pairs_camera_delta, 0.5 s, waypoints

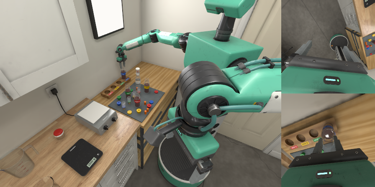R -201 -300 1534, 1 78 63, 64 -49 59, 38. L 103 154 351, 1 77 64, -30 -60 74, 110. Base. Camera 932, -1 -77 -64

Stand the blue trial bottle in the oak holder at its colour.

R: position x=+1 y=+16 z=+12 rotation rx=+0.1 ry=+0.0 rz=+0.0 grip=-10 | L: position x=+1 y=+0 z=+0 | base forward=+0 left=+0 turn_left=+0.0
